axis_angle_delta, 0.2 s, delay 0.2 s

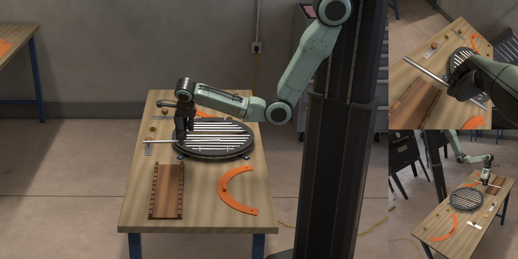R 301 -471 125, 14 10 -98, -79 -59 -17, 6, tips 20 43 148, 31 68 150, 9 69 150, -13 51 67. Base. Camera 1795 726 1140, -71 -54 -45, -60 80 0

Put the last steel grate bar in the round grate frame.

position: -10.0 -2.1 0.0; rotation: -0.67 0.74 -0.06 4.4; gripper: 0.0; thumb: 0.3 2.4 -0.9; index: -0.2 -1.3 -0.5; middle: -0.1 -1.1 -0.6; ring: 0.0 -0.1 0.1
base: 0.0 0.0 0.0
